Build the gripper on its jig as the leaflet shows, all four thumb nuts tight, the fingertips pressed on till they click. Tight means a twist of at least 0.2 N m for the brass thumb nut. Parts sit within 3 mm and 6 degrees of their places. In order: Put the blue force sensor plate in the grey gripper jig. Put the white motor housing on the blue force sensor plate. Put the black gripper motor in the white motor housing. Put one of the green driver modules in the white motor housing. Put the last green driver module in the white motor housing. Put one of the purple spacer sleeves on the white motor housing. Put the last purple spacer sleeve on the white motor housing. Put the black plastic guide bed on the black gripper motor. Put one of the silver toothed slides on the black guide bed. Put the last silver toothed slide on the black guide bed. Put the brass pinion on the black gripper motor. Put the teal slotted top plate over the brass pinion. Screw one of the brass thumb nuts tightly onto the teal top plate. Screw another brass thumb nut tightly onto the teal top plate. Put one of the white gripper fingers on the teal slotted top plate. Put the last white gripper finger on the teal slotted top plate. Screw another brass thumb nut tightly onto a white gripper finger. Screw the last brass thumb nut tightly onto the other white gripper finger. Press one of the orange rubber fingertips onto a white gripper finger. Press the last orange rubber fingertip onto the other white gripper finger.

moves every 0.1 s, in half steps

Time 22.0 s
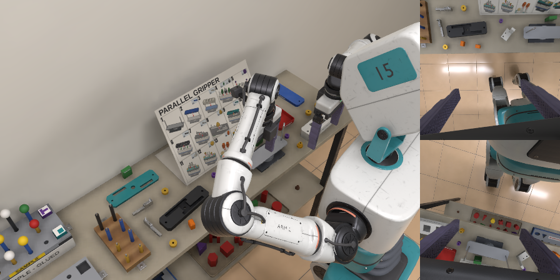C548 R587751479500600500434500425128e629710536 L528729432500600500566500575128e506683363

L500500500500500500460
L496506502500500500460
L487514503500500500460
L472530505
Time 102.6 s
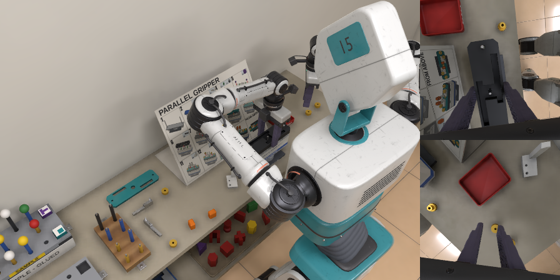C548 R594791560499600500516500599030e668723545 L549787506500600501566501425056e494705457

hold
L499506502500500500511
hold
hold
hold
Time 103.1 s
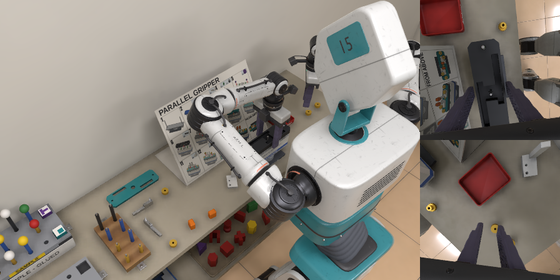C548 R594791560500600499516501599030e668723545 L549788507500600501566501425067e494706457

L501492498
L501480498
L498466499e502476492
L495452497
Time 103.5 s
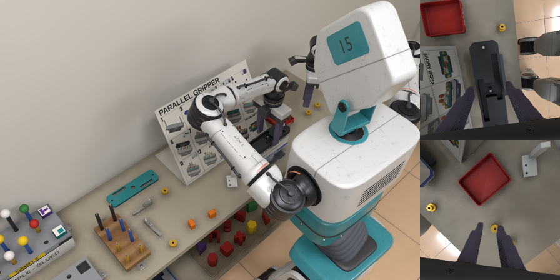C548 R594791560499600500516501599030e668723545 L549782507500600502566501425067e495703456

L479452484
L452464466500502500500
L423480448
L403494435498502499500e431502412
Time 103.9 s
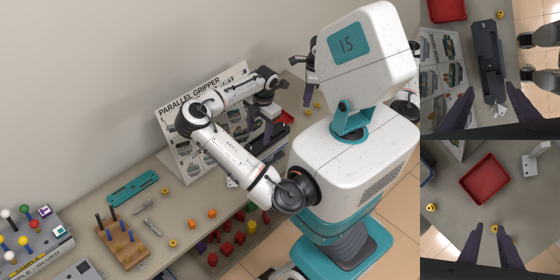C548 R594791560499600499516501599030e668723545 L537776498500600502565502424067e486700446

L392506430498504499500e431510398
L387512432e437520392
L383516434497502501500e448526393
L382520436e458532395
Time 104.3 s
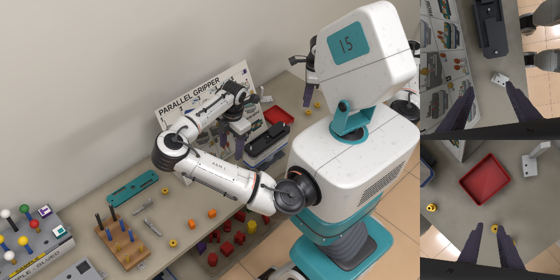C548 R594791560499600499516501599030e668723545 L512778483501600502564501423067e472704422

L383522439497502501500e468532393
L383522439e480530397
L382522440499502502500
L381524442
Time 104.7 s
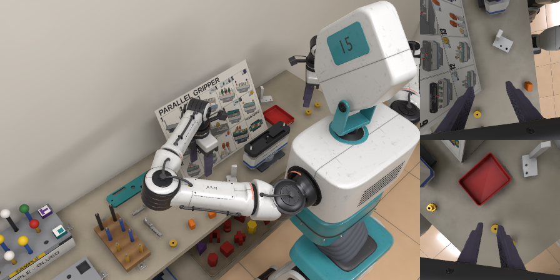C548 R594791560499600499516501599030e668723545 L487783470501600502562501422067e467711399

L381526442
L381526447
L385526453e505520455
L391528458e505512469
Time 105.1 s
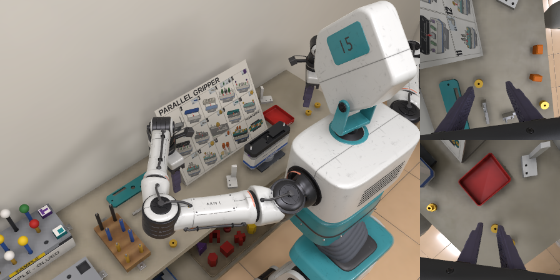C548 R594791560499600500516501599030e668723545 L461789458501600501562500422067e468718384

L405526466e503512481
L420524472e502510488
L440524480
L460524486
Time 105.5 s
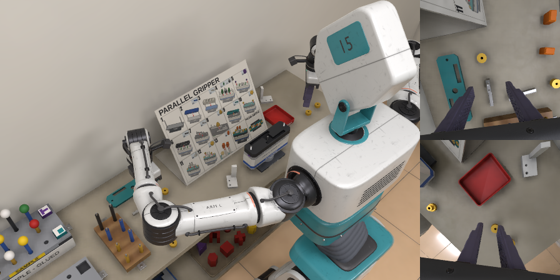C548 R594791560499600500516501599030e668723545 L446795453501600501562500422067e469720381

L477524492
L490520497
L497514501
hold
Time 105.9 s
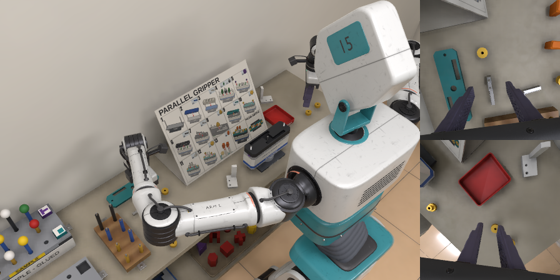C548 R594791560500600500516501599030e668723545 L444798452500600501562501422067e468722381

hold
hold
L499512502500500500460
L499526502500500500460
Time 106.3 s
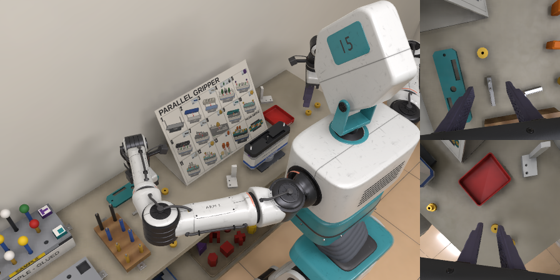C548 R594791560499600500516501599030e668723545 L444800452500600501562500422067e468722382

L499536502500500500460
L499536502
L500528500
L500518500500500500480
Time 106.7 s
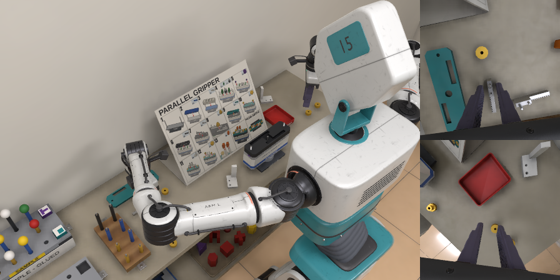C548 R594791560500600500516501599030e668723545 L443807452500600501562500422027e468724383

L500508500
hold
hold
hold
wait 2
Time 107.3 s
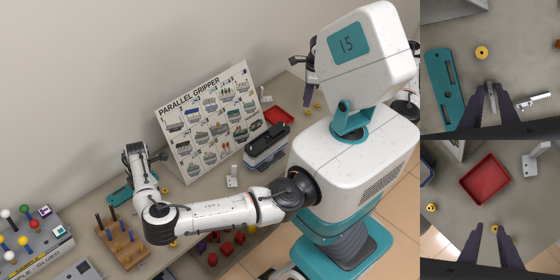C548 R594791560500600500516501599030e668723545 L443808452500600501562500422025e468724383

L500500500500500500474
hold
hold
hold
L500494500
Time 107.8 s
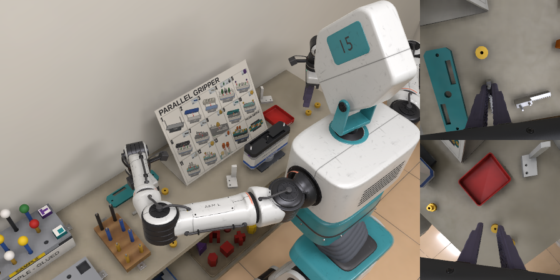C548 R594791560499600500516501599030e668723545 L443808452500600501562501422009e468724383

L502482501
L512462507
L532446517
L558440531e500476509
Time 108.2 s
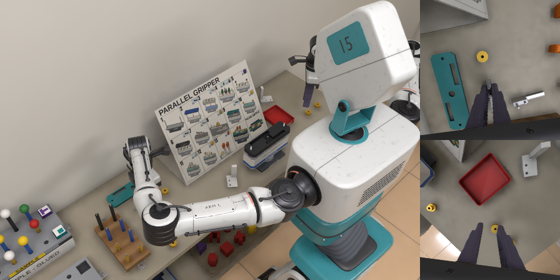C548 R594791560500600500516501599030e668723545 L447800454500600501562501422009e468722382

L587444546e497472528
L606452556500498500500e495476540
L613458559e495476549
L615462560e496472563
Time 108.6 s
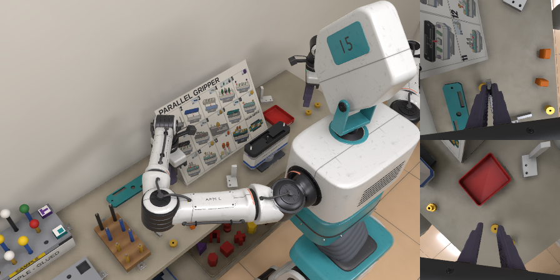C548 R594791560500600500516501599030e668723545 L468789465499600501563501423009e467717390

L615464560e499468574
L617464561501498498500e505466582
L617466561e511464587
L617466561
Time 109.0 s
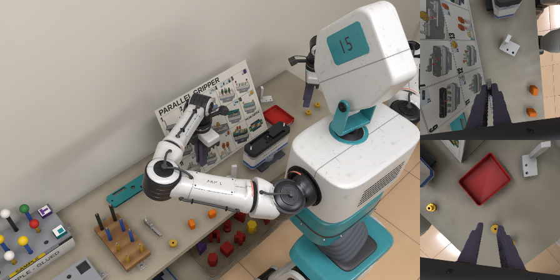C548 R594791560500600500516500599030e668723545 L493782479499600501564501423009e468709408

L617466561
L618468560501498498500
L616468559e547466599
L616470559e558462596
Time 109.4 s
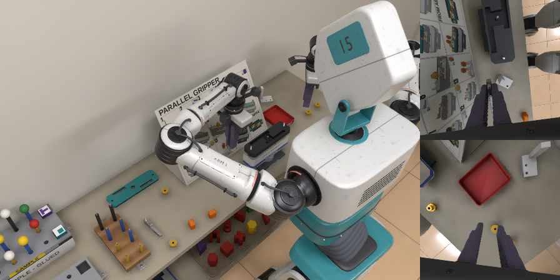C548 R594791560500600500516500599030e668723545 L519774492499600501565501424009e476702430

L619472558
L616478554
L610486549501498498500
L598492542e569486563
